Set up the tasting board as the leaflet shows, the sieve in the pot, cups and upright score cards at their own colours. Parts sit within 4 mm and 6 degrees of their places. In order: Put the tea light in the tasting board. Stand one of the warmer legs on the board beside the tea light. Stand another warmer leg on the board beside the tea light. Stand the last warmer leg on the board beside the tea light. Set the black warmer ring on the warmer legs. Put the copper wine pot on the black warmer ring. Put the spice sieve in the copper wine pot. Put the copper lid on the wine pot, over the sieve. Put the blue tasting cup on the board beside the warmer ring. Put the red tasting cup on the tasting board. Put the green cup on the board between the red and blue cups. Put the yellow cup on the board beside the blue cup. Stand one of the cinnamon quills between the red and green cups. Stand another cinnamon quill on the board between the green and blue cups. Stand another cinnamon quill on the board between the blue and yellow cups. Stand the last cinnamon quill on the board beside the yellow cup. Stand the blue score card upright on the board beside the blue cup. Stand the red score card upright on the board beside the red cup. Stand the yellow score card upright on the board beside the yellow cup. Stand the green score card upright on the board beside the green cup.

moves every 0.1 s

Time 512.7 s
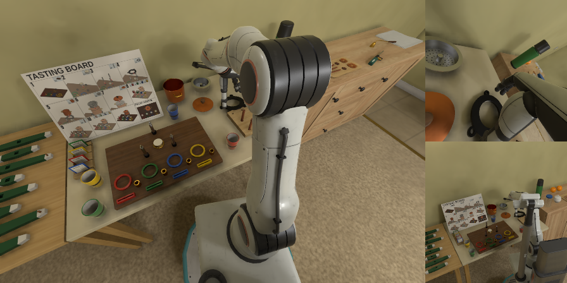C555 R525640415515598486554503584130t522491677i534642678m509643678r486557594l470555584e525535301

R500499499
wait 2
R502500498501501502500
R503503497501502504500
R504509496501501503500
R504514497501500502500
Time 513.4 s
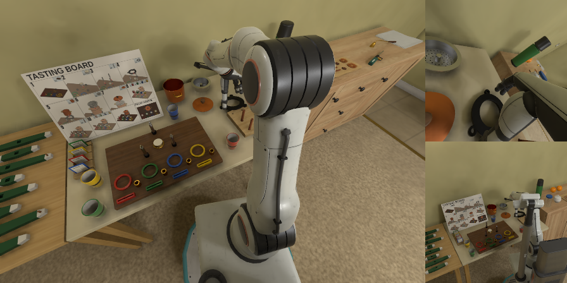C555 R526642415512599487555504583130t522491677i534642678m509643678r486557594l470555584e525535300

R503512497
R502507498
R501503499
R501502499
hold
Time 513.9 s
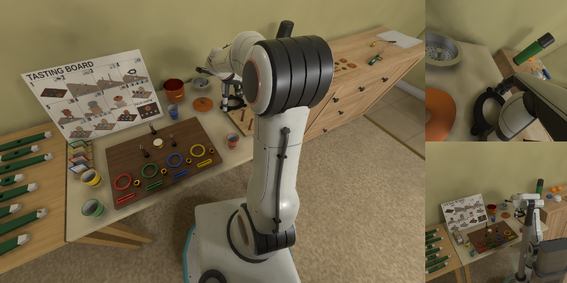C555 R526647414511599488555504584130t522491677i534642678m509643678r486557594l470555584e526535301

hold
hold
Rt500504500i500495500m500495500
hold
Rt500504500i500495500m500495500
Rt500503500i500495500m500495500
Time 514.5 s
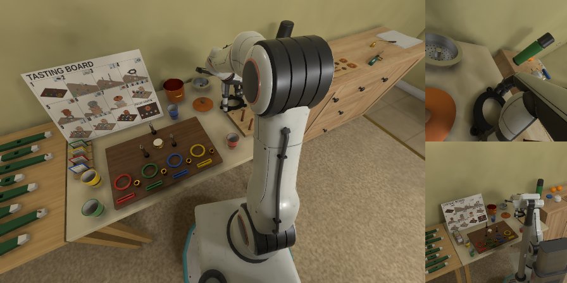C555 R526647414511599488555504584120t522496677i534637678m509637678r486557594l470555584e526535301

Rt500504500i500495500m500495500
Ri500495500m500495500
Rt500503500i500495500m500495500
Rt500499500i500494500m500495500
Ri500494500m500495500
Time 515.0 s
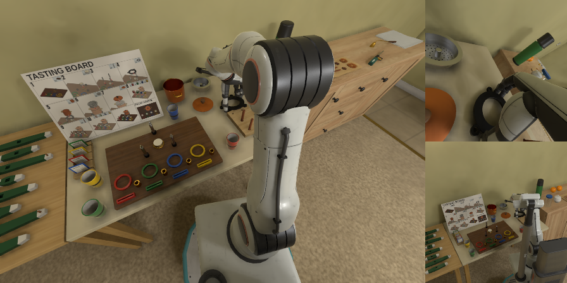C555 R527647414511599488555504584111t522498677i533630678m509630678r486557594l470555584e526535301

Rt500505501i500497501m500498500
Rt500517501i500493501m500493500r500500497l500501497
Rt500528501i499487501m500489499r500500496l501500496
Rt501529501i499485501m500486499r500500496l501501496
Rt501528500i499484500r500500496l501501496
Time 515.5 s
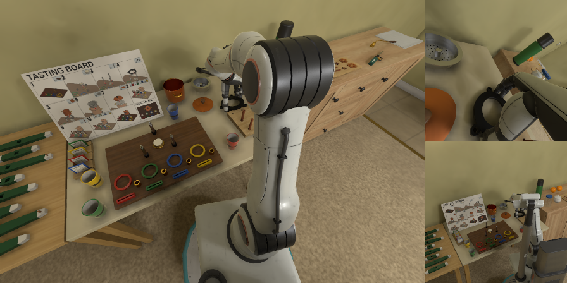C555 R526646414511599488555504584107t522501677i533630678m509629678r486557590l470556581e526535301

Rr500501496
Rr500501496l500501497
Rr500501496l500501497
R500494499
R500485498r500501496l500501497
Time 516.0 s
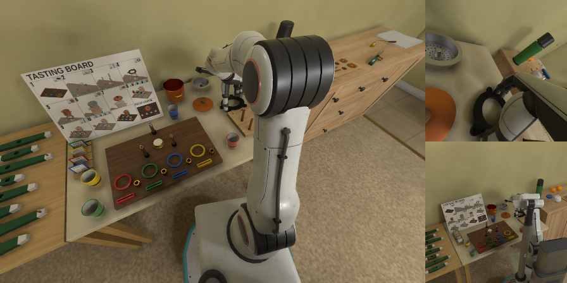C555 R526646414511599488555504583107t522500677i533629678m509628678r486558583l470558575e526535300

R495472495
R486462488501498501500
R474463479501496501500r499502498l500501499
R465473471501494501500
R460483467501494501500
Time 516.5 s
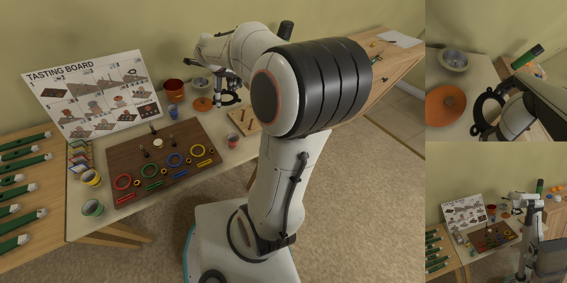C555 R516631406510599491550503586107t522500677i533629678m509628678r486560580l469560573e526530288

R459487466501494502500
R458488465501494502500
R459488465501493502500
R459488465501493502500
R459488466500494503500
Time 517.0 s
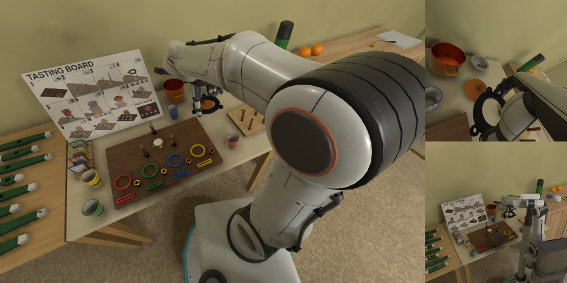C555 R491624386509600497538499592107t522500677i533629678m509628678r485560580l469560573e529527273

R459489466500494503500
R459488467500493502500
R459488465500493502500
R458488465501494503500
R458488466501493503500
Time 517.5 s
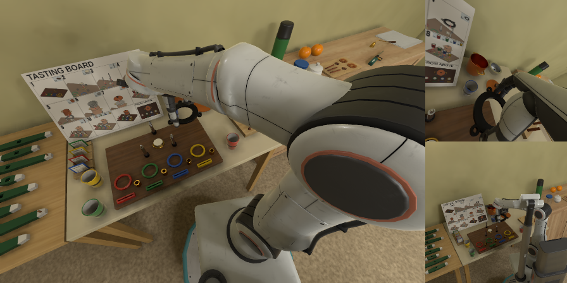C555 R471619369507600501528497596107t522500677i533629678m509628678r485560580l469560573e533527266

R459488467500493502500
R459488466500494502500
R458489466500493503500
R464498470500494503500
R472513477500495502500
